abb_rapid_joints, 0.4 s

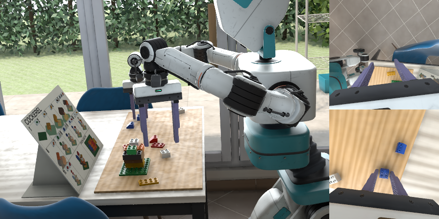R joints 101 56 -110 53 -78 85 -97, 532 -535 27, 0 0 -100, 100 4 0, 44. L joints 126 53 -100 99 -66 105 -34, 424 280 220, 0 0 -100, 99 16 0, 76. Torso joints 227. Base. Camera 387 1606 733, 1 -95 -30, -100 1 -7
T_ROB_R: MoveAbsJ [101.2,56.3,-110.1,52.6,-78.4,85.4,-97.4], vmax, fine, tool0;
T_ROB_R: g_MoveTo 43.5;
T_ROB_L: MoveAbsJ [126.1,53.3,-100.3,98.9,-65.6,105.2,-33.8], vmax, fine, tool0;
T_ROB_L: g_MoveTo 75.5;
Set_torso [226.6];
Set_base [0.0,0.0,0.0];

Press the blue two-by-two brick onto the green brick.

T_ROB_R: MoveAbsJ [101.2,56.3,-110.0,52.7,-78.4,85.4,-97.3], vmax, fine, tool0;
T_ROB_R: g_MoveTo 21.1;
